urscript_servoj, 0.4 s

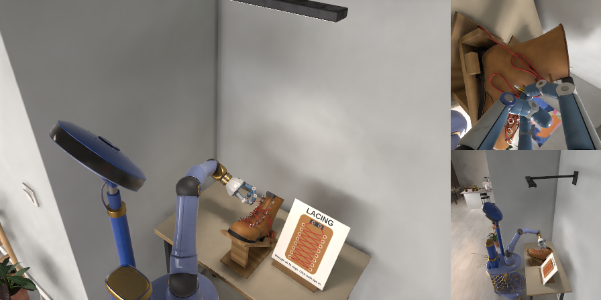R joints -38 34 -15 84 -50 88 124, 549 28 1013, 13 -87 -48, 0 -48 88, 13, tips 0 28 99, 8 3 133, -8 3 133. Torso joints 432. Base. Camera -517 -618 2174, 65 50 -57, 62 -79 2
servoj([-0.6655, 0.5957, -0.2536, 1.4736, -0.8649, 1.5316, 2.1662])
rq_move(231)
set_thumb([0.000, 0.028, 0.099])
set_index([0.008, 0.003, 0.133])
set_middle([-0.008, 0.003, 0.133])
set_torso([0.432])
set_base([0.000, 0.000, 0.0000])

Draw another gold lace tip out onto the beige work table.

servoj([-0.5350, 0.4077, -0.1620, 1.2908, -0.4967, 1.5705, 1.9459])
rq_move(255)
set_thumb([0.000, 0.027, 0.098])
set_index([0.004, 0.002, 0.131])
set_middle([-0.003, 0.001, 0.130])
